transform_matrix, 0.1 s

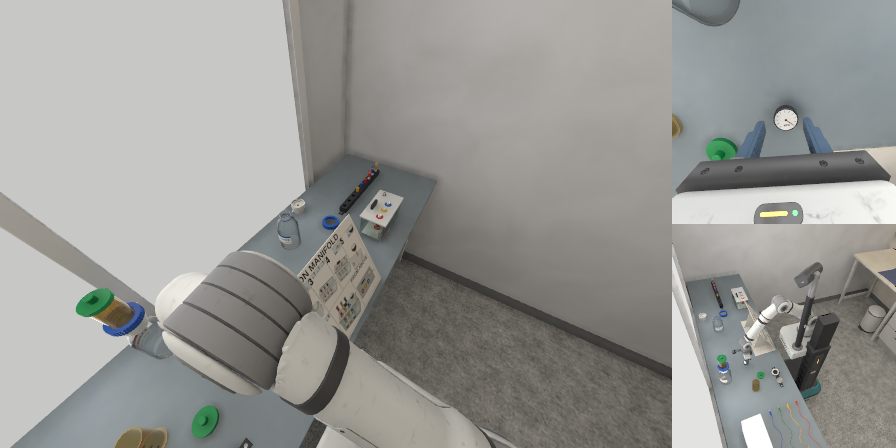R -22 563 60, 0 1 -100, 100 2 0, 54. Base. Head 33 46. Camera -9 193 755, 59 37 -72, 54 -84 0
matrix: -0.017 1.000 0.001 -0.022 1.000 0.017 0.006 0.563 0.006 0.001 -1.000 0.060; gripper: 0.054
base: 0.000 0.000 0.000
head: 0.567 0.804

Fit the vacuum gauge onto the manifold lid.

matrix: -0.025 1.000 0.001 -0.020 1.000 0.025 0.006 0.563 0.006 0.002 -1.000 0.044
